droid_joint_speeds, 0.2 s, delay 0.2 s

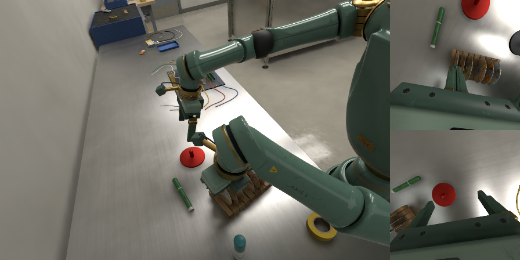R joints 87 19 -67 59 96 -103 60, 680 -167 103, 26 5 -96, 14 -99 -1, 104. L joints 72 8 -39 69 96 -129 20, 617 78 103, 12 -23 -97, -91 -42 -1, 0. Torso joints 292. Camera 663 347 560, -2 -73 -68, -98 16 -14

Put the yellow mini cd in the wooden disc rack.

[0.00, 0.00, 0.00, 0.00, 0.00, 0.00, 0.00, 0.06, -0.02, -0.01, 0.00, -0.03, -0.05, 0.05, -0.06, 1.00, 0.000]
